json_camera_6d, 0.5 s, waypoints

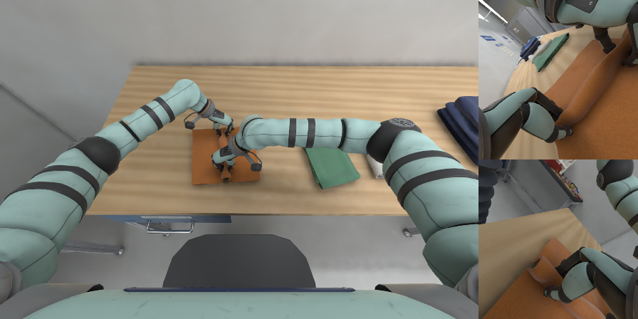R -53 30 597, 0 50 87, -100 2 -1, 10, tips 12 21 105, 18 44 106, 3 44 106. L -55 -98 670, 0 50 87, -100 3 -1, 11, tips 14 -22 105, 18 -46 107, 3 -45 106. Base. Head 0 53. Camera 1351, 0 -50 -87
{"right": {"position": [-0.053, 0.030, 0.597], "rotation": [0.023, 0.868, -0.496, -1.000, 0.020, -0.012], "gripper": 0.010, "thumb": [0.012, 0.021, 0.105], "index": [0.018, 0.044, 0.106], "middle": [0.003, 0.044, 0.106]}, "left": {"position": [-0.055, -0.098, 0.670], "rotation": [0.027, 0.865, -0.501, -1.000, 0.025, -0.011], "gripper": 0.011, "thumb": [0.014, -0.022, 0.105], "index": [0.018, -0.046, 0.107], "middle": [0.003, -0.045, 0.106]}, "base": [0.000, 0.000, 0.000], "head": [0.000, 0.920]}

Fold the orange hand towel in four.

{"right": {"position": [-0.053, 0.026, 0.588], "rotation": [0.024, 0.867, -0.498, -1.000, 0.021, -0.012], "gripper": 0.001, "thumb": [0.014, 0.045, 0.098], "index": [0.016, 0.029, 0.100], "middle": [0.004, 0.036, 0.102]}, "left": {"position": [-0.055, -0.103, 0.661], "rotation": [0.027, 0.865, -0.501, -1.000, 0.024, -0.012], "gripper": 0.000, "thumb": [0.015, -0.046, 0.097], "index": [0.016, -0.029, 0.099], "middle": [0.004, -0.037, 0.102]}, "base": [0.000, 0.000, 0.000], "head": [0.000, 0.920]}
